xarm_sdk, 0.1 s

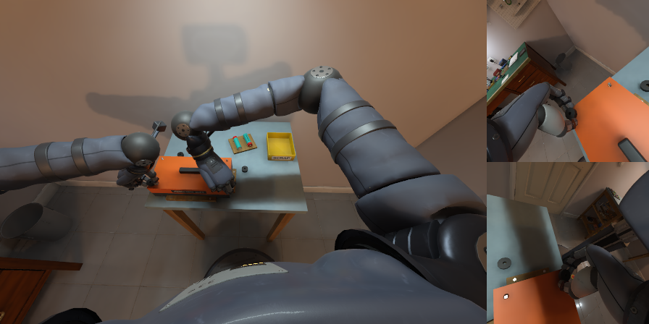R 375 -14 86, 6 4 -100, -86 -50 -8, 20, tips 16 28 125, 24 64 126, 6 63 126, -10 43 56, -22 42 51. L 442 221 87, -3 -7 -100, -38 -92 7, 20, tips 16 -28 125, 24 -64 126, 6 -62 125, -10 -43 56, -22 -42 51. Base. Head -14 55. Camera 120 -17 563, 56 -14 -82, -24 -97 0
right.set_servo_cartesian([375.3, -13.7, 86.3, -175.7, 0.1, -59.9])
right.set_gripper_position(178)
right.move_thumb(16.0, 27.9, 124.6)
right.move_index(24.5, 63.6, 125.7)
right.move_middle(6.3, 62.6, 125.7)
right.move_ring(-10.0, 42.9, 55.9)
right.move_little(-21.9, 42.0, 50.8)
left.set_servo_cartesian([441.8, 221.4, 86.8, 175.7, 0.0, -22.2])
left.set_gripper_position(176)
left.move_thumb(16.4, -28.0, 124.6)
left.move_index(23.6, -63.7, 125.7)
left.move_middle(5.7, -62.1, 125.4)
left.move_ring(-10.2, -42.7, 56.1)
left.move_little(-22.0, -41.7, 50.8)
base.move(0.0, 0.0, 0.0)
head.move(-13.9, 54.9)

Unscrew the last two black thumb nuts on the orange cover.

right.set_servo_cartesian([374.8, -13.5, 85.9, -175.7, 0.1, -77.9])
right.set_gripper_position(225)
right.move_thumb(16.0, 24.9, 124.6)
right.move_index(24.5, 67.6, 125.7)
right.move_middle(6.3, 65.6, 125.7)
right.move_ring(-10.1, 42.4, 56.1)
right.move_little(-21.5, 41.7, 51.0)
left.set_servo_cartesian([441.6, 221.6, 86.6, 175.2, -0.2, -40.2])
left.set_gripper_position(225)
left.move_thumb(16.4, -25.0, 124.6)
left.move_index(23.6, -66.7, 125.7)
left.move_middle(5.7, -66.1, 125.4)
left.move_ring(-10.3, -43.0, 56.0)
left.move_little(-21.4, -41.3, 51.1)
